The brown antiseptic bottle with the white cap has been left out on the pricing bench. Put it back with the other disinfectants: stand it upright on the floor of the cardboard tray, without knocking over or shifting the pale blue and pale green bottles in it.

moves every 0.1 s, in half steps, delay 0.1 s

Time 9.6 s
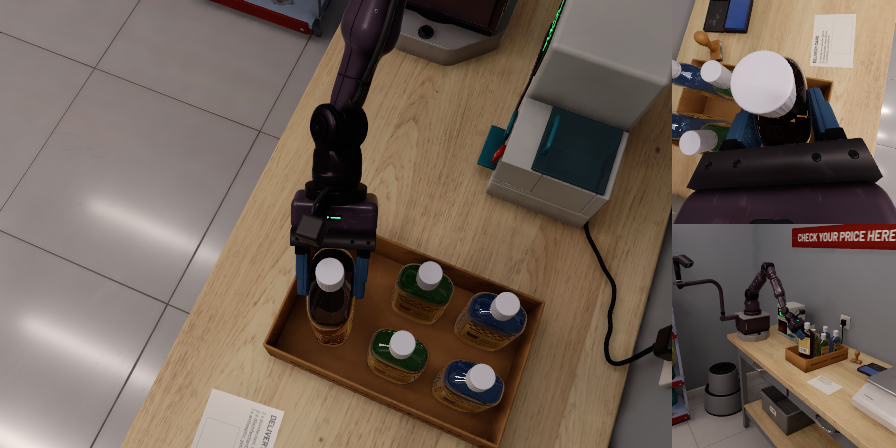C569 R500686294495562421400500506055e525599379

R499544502
R501528503
R500514500
R499508502
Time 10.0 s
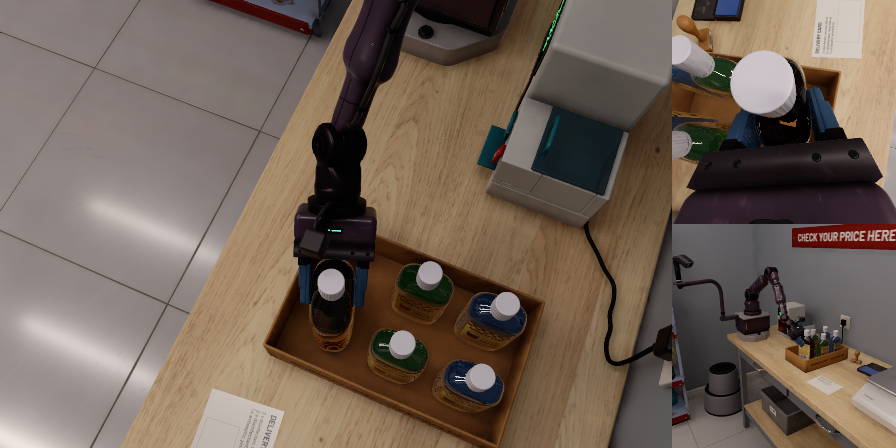C569 R500695294495562421400500506055e526606373

hold
hold
R500498500
hold
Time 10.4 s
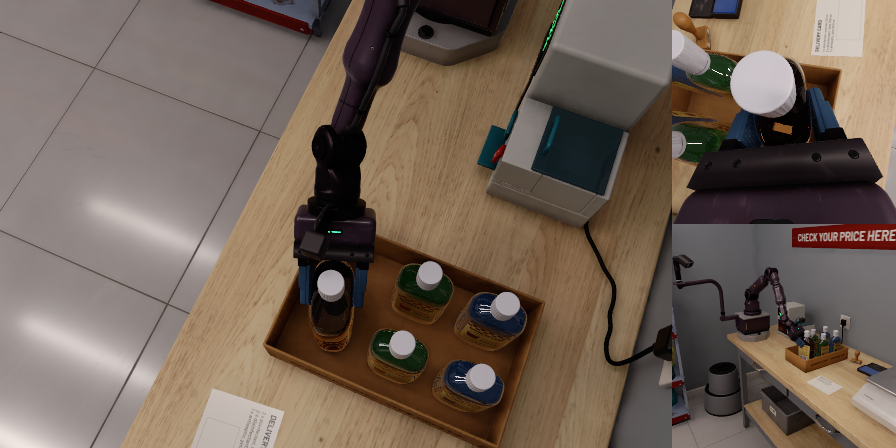C569 R499696295495562421400500506055e526607373

hold
hold
hold
R500500500
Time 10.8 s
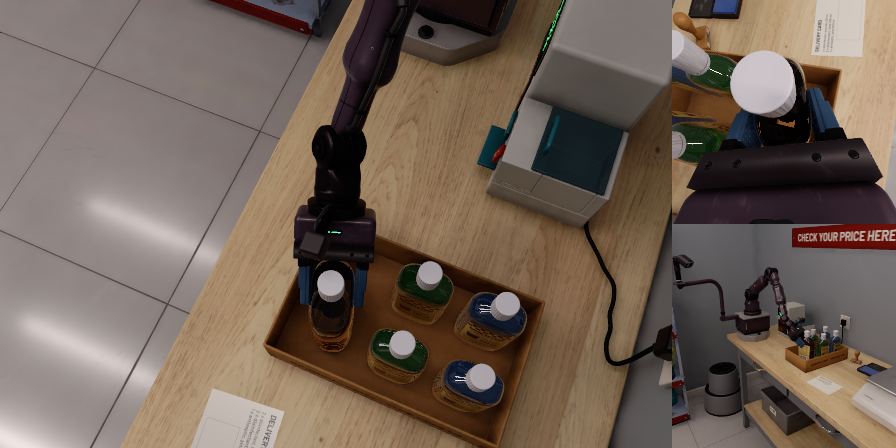C569 R499696294495562422400500506055e526607373

hold
hold
R500498500
hold
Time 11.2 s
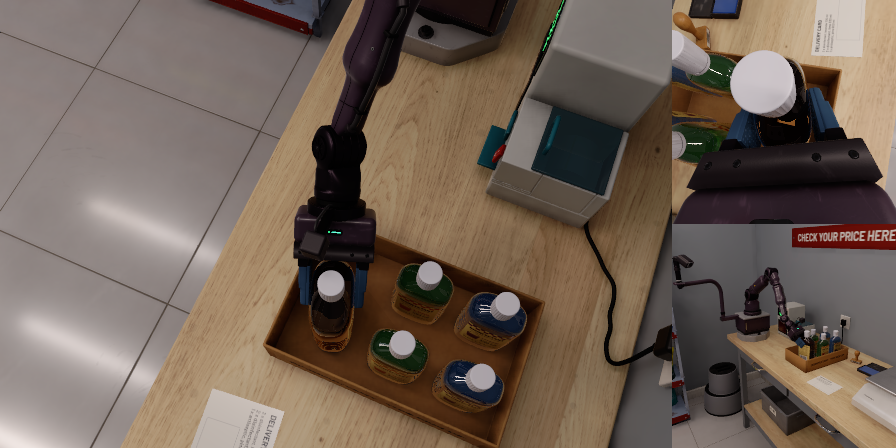C569 R499696294495562422400500506055e526607373

hold
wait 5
R500500500500500500512
hold
hold
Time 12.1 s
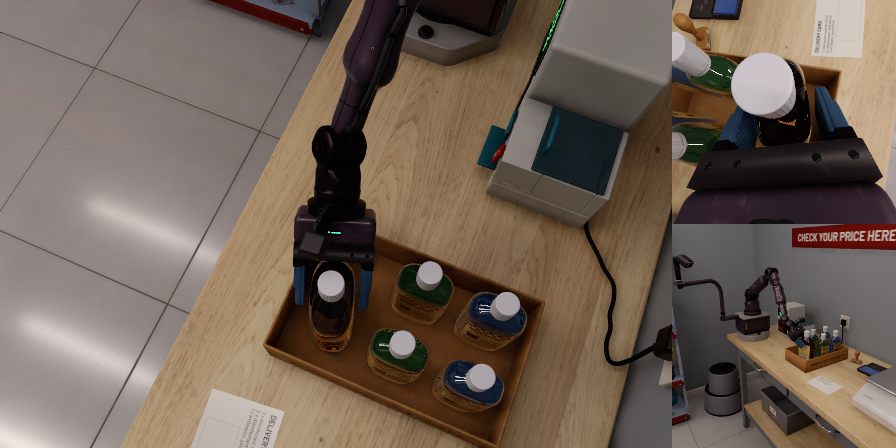C569 R499695294495562421400499506067e526607373

hold
R500502500501500498515
hold
R500500500
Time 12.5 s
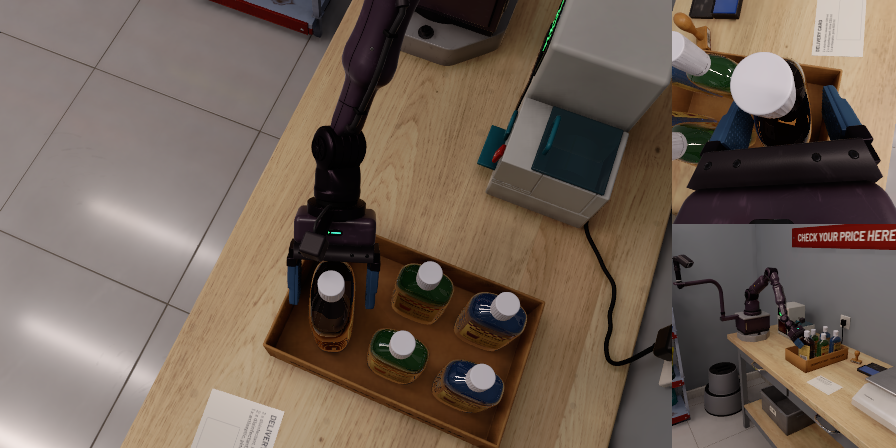C569 R500696294495562422400500506082e526607373

hold
R501498503
R500494507
R502482516
R501460534
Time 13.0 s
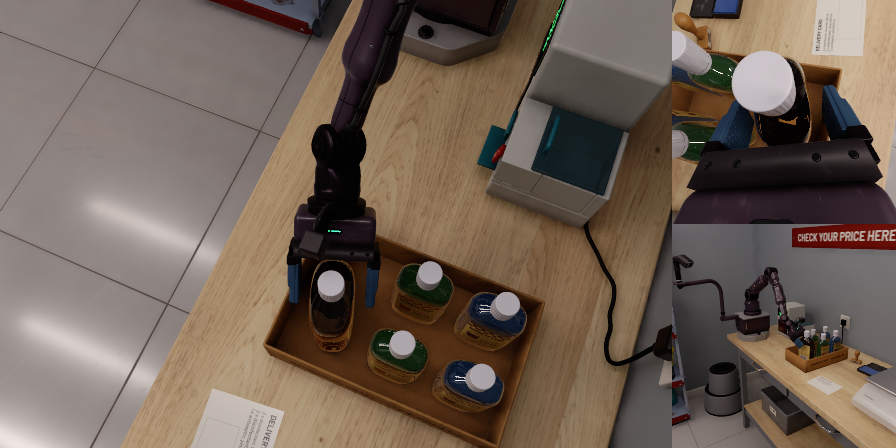C569 R500695295495562422400500506082e526606373

R502442552500500500506
R503432560
R505432561500498500511
R503438557
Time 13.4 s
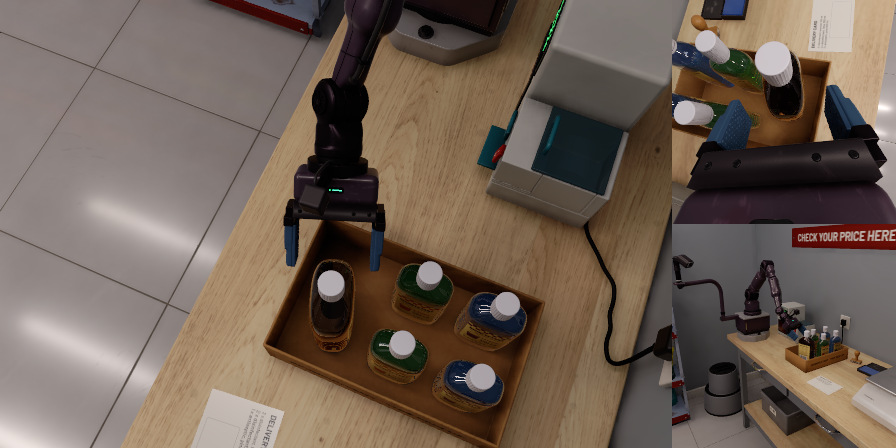C569 R500684305495562422400500506088e527595383

R504446548500500500500
R504462534
R503476521
R501490510
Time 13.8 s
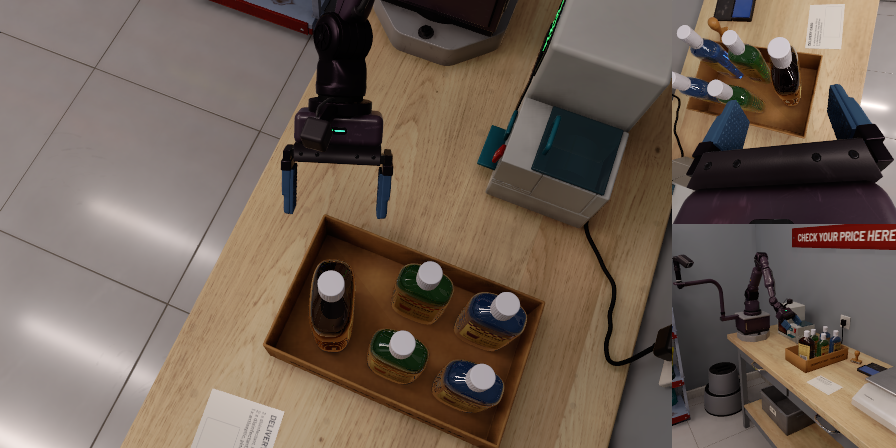C569 R501672316495562422400500506094e530585395

hold
R500500500
hold
hold
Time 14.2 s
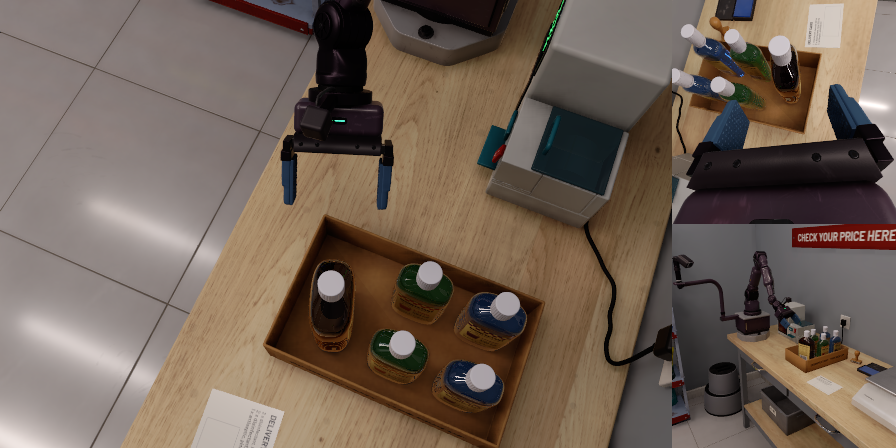C569 R501671317495562422400500506094e530584396

hold
hold
hold
hold
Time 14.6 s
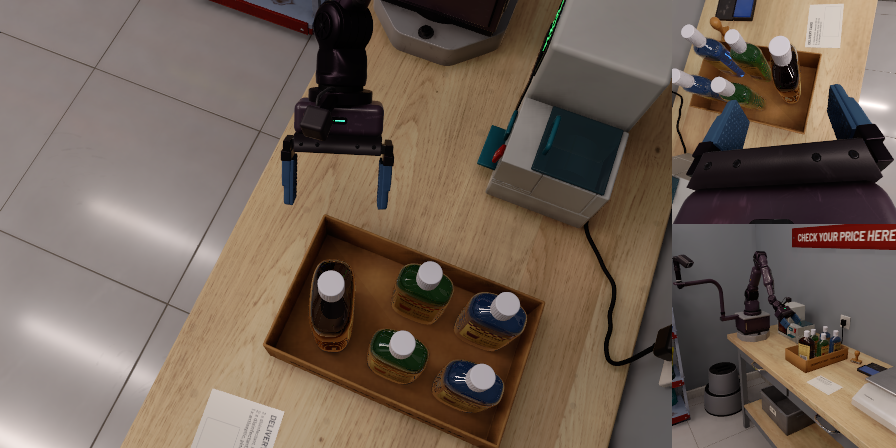C569 R501671317495562422400500506094e530584396

hold
hold
hold
hold
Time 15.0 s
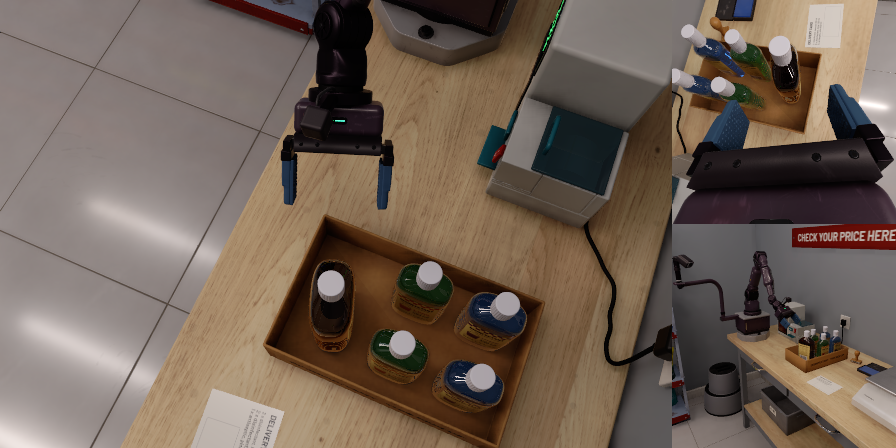C569 R501671317495562422400500506094e530584396

done
